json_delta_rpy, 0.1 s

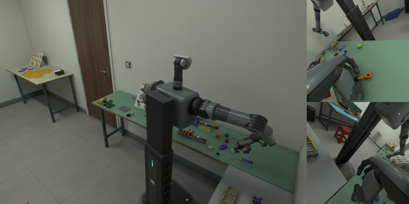R 338 -397 925, -1 0 -100, -57 82 1, 14, tips 17 25 108, 26 67 109, 6 44 75, -13 40 66. L 258 616 783, -1 -4 -100, 18 98 -4, 12, tips 17 -26 108, 26 -66 109, 6 -44 75, -13 -40 67. Base. Camera -812 -821 1889, 55 69 -46, 78 -62 0

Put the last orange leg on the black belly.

{"left": {"position": {"x": -0.5, "y": 0.4, "z": -1.9}}}
